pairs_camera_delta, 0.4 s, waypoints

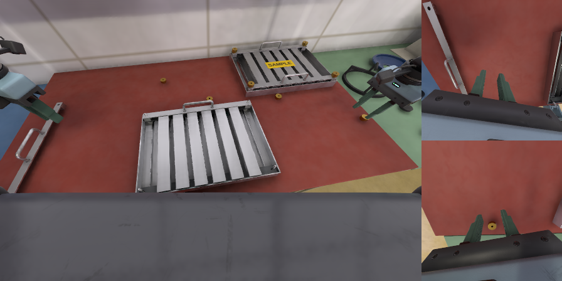R 517 -103 472, 0 50 87, -36 -81 46, 40. L -434 -65 381, 0 50 87, 97 22 -12, 26. Base. Head 0 60. Camera 420, 0 -50 -87

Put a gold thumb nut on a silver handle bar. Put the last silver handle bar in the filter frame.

R: position x=+56 y=-7 z=+8 rotation rx=+0.3 ry=-8.6 rz=-15.9 grip=-3 | L: position x=-124 y=+36 z=-3 rotation rx=-0.1 ry=-10.8 rz=-18.2 | base forward=+0 left=+0 turn_left=+0.0 | head pan=-0.1 tilt=-0.1
